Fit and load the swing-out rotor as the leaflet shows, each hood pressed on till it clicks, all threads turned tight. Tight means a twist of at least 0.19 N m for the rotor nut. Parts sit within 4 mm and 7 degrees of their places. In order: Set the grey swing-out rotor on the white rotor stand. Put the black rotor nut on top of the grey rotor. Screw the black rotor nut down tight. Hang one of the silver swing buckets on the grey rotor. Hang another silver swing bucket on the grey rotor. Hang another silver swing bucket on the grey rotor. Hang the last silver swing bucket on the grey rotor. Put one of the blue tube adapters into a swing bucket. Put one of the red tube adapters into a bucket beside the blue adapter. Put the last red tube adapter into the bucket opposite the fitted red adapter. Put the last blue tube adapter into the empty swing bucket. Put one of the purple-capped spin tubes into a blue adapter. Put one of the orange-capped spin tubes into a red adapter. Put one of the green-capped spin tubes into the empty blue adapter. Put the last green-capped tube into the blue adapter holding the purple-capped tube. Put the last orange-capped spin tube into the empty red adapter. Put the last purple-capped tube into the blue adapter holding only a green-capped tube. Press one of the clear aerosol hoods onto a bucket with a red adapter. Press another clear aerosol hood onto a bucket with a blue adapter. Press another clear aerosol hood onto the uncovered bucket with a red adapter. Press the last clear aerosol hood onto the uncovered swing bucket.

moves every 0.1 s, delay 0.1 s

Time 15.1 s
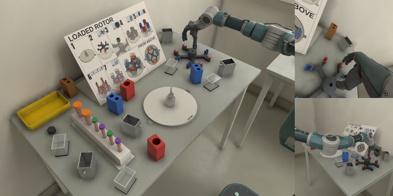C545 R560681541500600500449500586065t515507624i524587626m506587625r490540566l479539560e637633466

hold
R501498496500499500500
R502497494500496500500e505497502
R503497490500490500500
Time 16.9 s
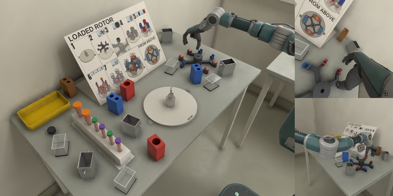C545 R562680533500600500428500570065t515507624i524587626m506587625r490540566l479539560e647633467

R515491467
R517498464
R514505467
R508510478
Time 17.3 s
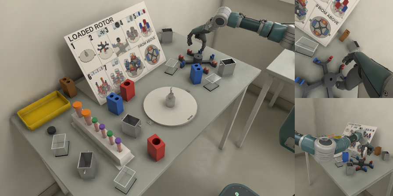C545 R568677522500600501429500570066t515507624i524587626m506587625r490540566l479539560e659633466

R503511489499500500500
R501507497
hold
hold
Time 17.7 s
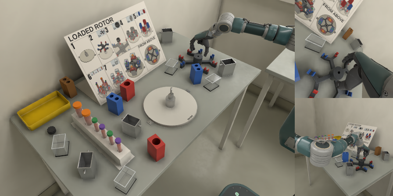C545 R570681517500600500429500570066t515507624i524587626m506587625r490540566l479539560e663634465

R500499498
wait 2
R500505499t500505500i500496500m500495500
R500511499
R500518499t500505500i500496500m500495500e498504499
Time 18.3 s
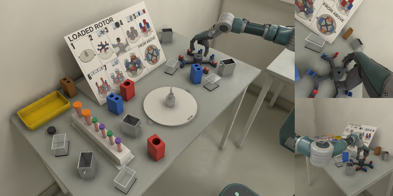C545 R570682517500600500429500570064t515507624i524587626m506586625r490540566l479539560e663634464

R500521499t500504500i500496500m500495500e498504499
R500519499t500504500i500495500m500495500
R500514499t500504500m500495500
Rt500504500i500495500m500495500
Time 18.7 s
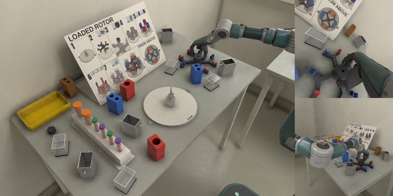C545 R570690517500600500429500570052t515513624i524581626m506579625r490540566l479539560e663636464

R500501498t500504500i500495500m500495500
Rt500499500i500494500m500495500
Ri500494500m501500500
Rt500508499i500496499m500496499r500500499l500500499
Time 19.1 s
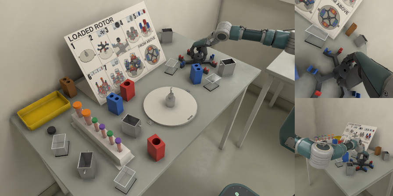C545 R570692517500600500429500570045t515515625i524575626m506575626r490540566l479539560e662637464

Rt502524496i499491498m500490497r500500497l500500498
R500497498t503537490i498485496m499484494l501500497
R500489499t503538489i498483496m499483494r500500497l501501497
R500478499t504538488i498481495m499481493r500500497
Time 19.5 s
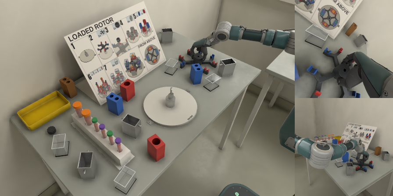C545 R570692517500600499429501570042t515517624i524574625m506574625r490540564l479539557e663637464

R499460499i498480495r500500497l501501498
R499446498m500481493r500500497l500500498
R498439495r500500497l500500498
R495443489
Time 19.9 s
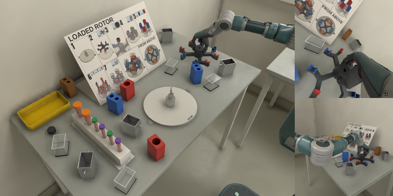C545 R569672516500600500429500570041t516518625i523574625m505573625r490540560l479540554e663631465

R486452474t503538487r500501497l500501498
R477461458e488491504
R471471446e483493504
R469479442t502537488r500501498l500501498e477496504
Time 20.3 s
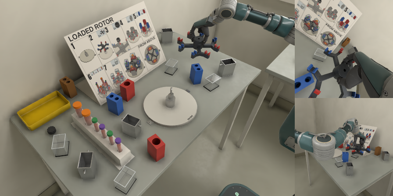C545 R561655501500600500429500570041t516518624i523574625m505573625r490541557l478541552e659627467

R468486441e472500503
R468490441e467504501
R468493440e464503500
R468495439e459503498
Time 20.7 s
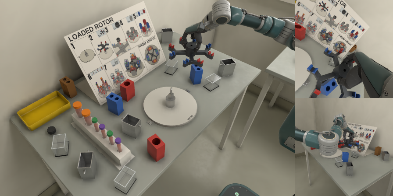C545 R549652480500600500429500570041t515518625i523574625m505573625r490542556l478542551e649627468

R468496440e457503496
R468497440e454502493
R469498442e453502490
R470501444e454503487
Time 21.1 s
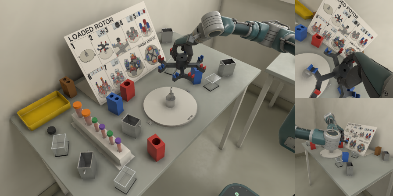C545 R535651454500600500429500570041t515518625i523574625m505573625r490542556l478542551e630628466

R476505454e463504487
R482508466
R491511481
R497512492
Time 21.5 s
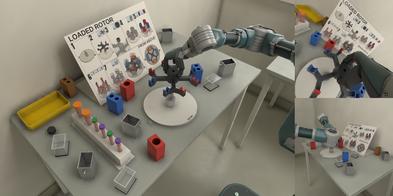C545 R525655437500600500429500570041t515518625i523574625m505573625r490542556l478542551e613631460

R500508498
hold
R500497499
hold
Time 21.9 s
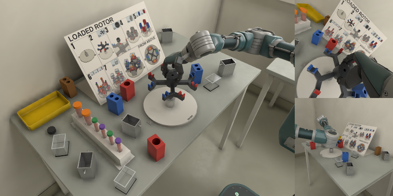C545 R525658436500600500429500570041t515518625i523574625m505573625r490542556l478542551e613632460

hold
hold
hold
hold
R500501496500498500500
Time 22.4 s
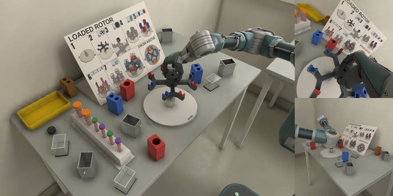C545 R525658437500600500428500570041t515518625i523574625m505573625r490542556l478542551e613632460

R500504495500496500500
R500507496
R500508497
R500510498t501537488r499501500
